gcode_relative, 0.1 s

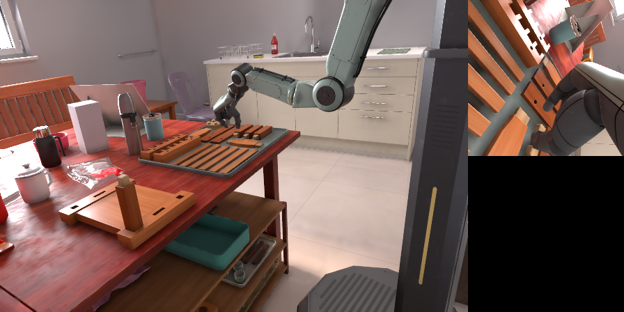R 670 -34 97, 8 -42 -91, 98 20 0, 23, tips 20 27 148, 20 86 150, 8 53 90, -14 48 80. Base. Camera -255 902 469, 66 -66 -36, -73 -68 -9

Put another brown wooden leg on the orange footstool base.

G91 G1 X8.7 Y-21.0 Z-4.5 A-2.7 B-0.6 C0.0 S23.0
